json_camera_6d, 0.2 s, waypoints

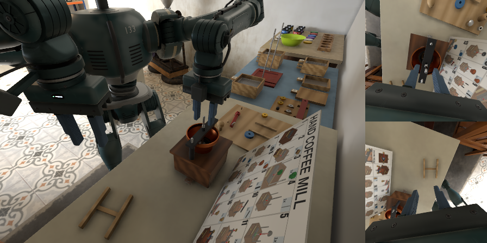R -177 33 350, 1 79 62, -100 -5 8, 40. L 59 -11 507, 1 79 62, 81 35 -46, 33. Base. Camera 512, -2 -79 -62
{"right": {"position": [-0.177, 0.033, 0.350], "rotation": [-0.092, 0.615, -0.783, -0.996, -0.050, 0.077], "gripper": 0.040}, "left": {"position": [0.059, -0.011, 0.507], "rotation": [0.580, -0.508, 0.637, 0.815, 0.349, -0.463], "gripper": 0.033}, "base": [0.000, 0.000, 0.000]}

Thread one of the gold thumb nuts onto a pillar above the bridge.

{"right": {"position": [-0.177, 0.033, 0.351], "rotation": [-0.092, 0.615, -0.783, -0.996, -0.050, 0.077], "gripper": 0.040}, "left": {"position": [0.063, -0.034, 0.492], "rotation": [0.580, -0.509, 0.636, 0.814, 0.350, -0.463], "gripper": 0.042}, "base": [0.000, 0.000, -0.001]}
